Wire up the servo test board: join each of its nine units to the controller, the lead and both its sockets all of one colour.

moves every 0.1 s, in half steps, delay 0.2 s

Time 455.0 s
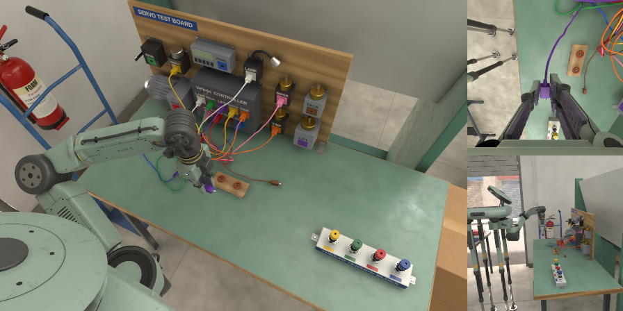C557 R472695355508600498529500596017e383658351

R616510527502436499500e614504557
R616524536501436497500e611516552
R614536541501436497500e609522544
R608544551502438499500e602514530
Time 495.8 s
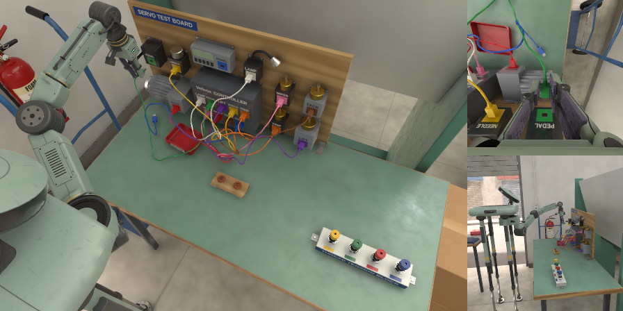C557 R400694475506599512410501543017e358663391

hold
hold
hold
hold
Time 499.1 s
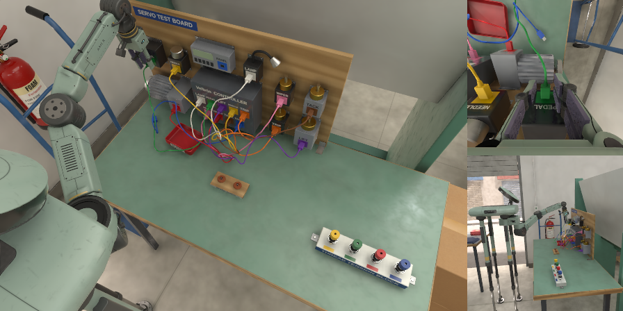C557 R403691481507599515410500543028e366663395

R445478413496474502484e414474436
R435508412496464500500e409484429
R437542424496458500500e419500436
R443580444493450499500
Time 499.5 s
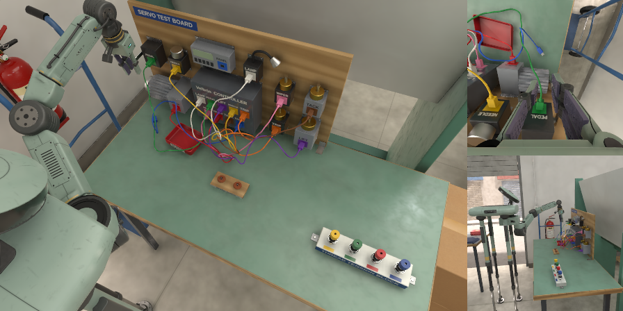C557 R393689466503599515404499528018e349658382

R454604462493446499500e444550477
R468624476493446499500e453568492
R484626486493452499500e470556499
R495630494495462498500e482550504
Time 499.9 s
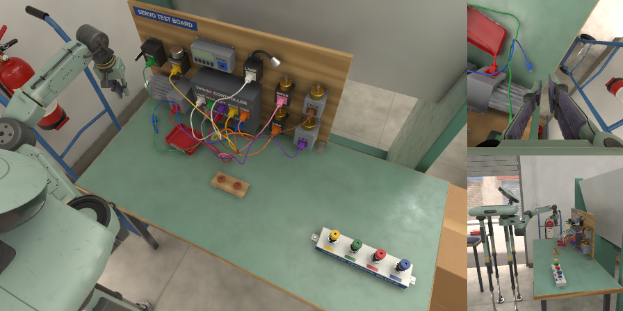C557 R383710456499599511401500490012e336667375

R504622500497476499500e488548508
R515602504
R529576508500498500500
R551548517
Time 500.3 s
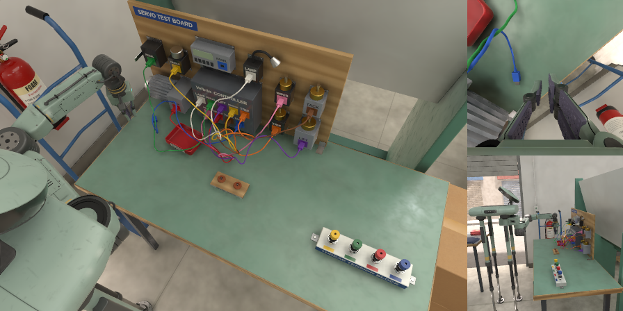C557 R384736456497600508405500470012e333678377

R570526523
R572508524e546498542
R559502520500500500516
R530498510
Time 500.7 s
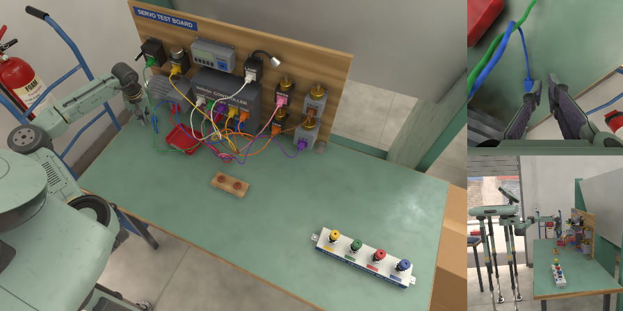C557 R399743461497600508405500470012e341682386

hold
R500498500
hold
hold
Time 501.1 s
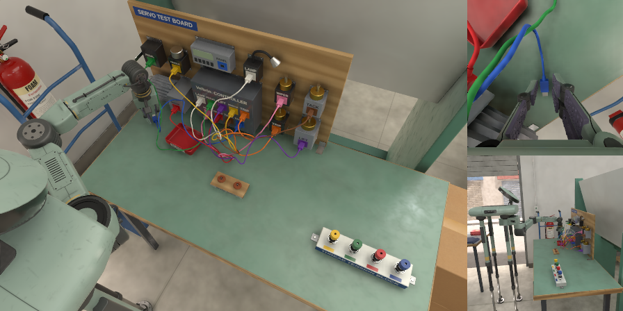C557 R401743461497600508405500469028e344681388

hold
hold
R501512502500492500500
R503524501500486500500
R503526501
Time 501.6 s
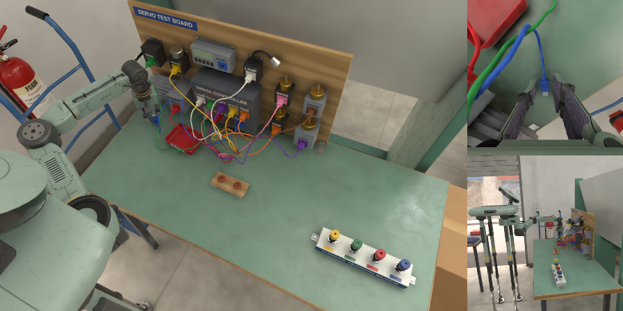C557 R401744462497600508405500467028e344682388

R500518500
R499510498
R500504500501498502500
hold
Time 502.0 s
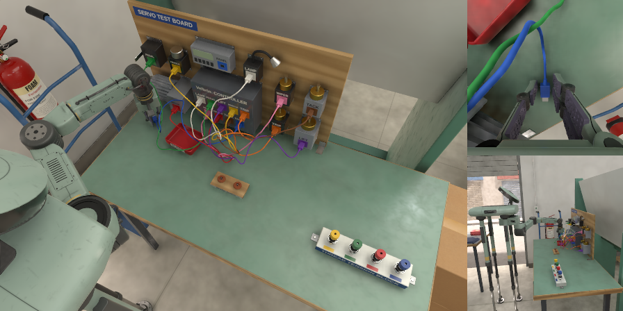C557 R401748462497600508407500464028e344684389

R500500500500500500472
hold
hold
hold
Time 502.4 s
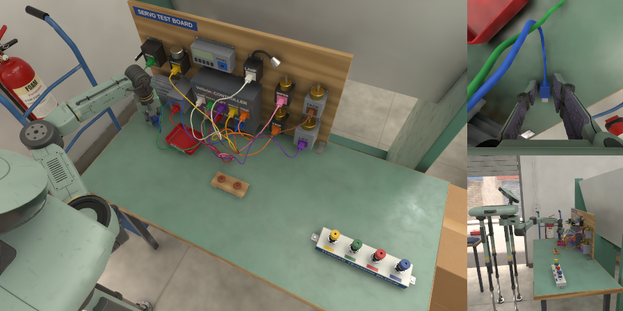C557 R401748462497600508407500463024e344684389

hold
hold
hold
hold
